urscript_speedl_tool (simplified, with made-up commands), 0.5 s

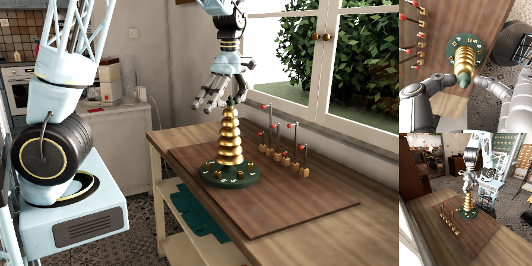R 96 256 997, 1 100 0, -78 1 -63, 34, tips 0 -30 158, 30 122 159, 0 27 160, -30 123 158. Base. Camera 529, -1 33 94, 100 2 0

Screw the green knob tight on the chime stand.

speedl(in_tool([0.000, -0.002, 0.000, 0.00, 0.00, -0.05]), a=5)
rq_move(214)
set_thumb([0.000, 0.007, 0.000])
set_index([0.000, -0.002, 0.002])
set_middle([0.000, -0.011, 0.001])
set_ring([0.000, 0.000, 0.000])
set_base([0.000, 0.000, 0.000])
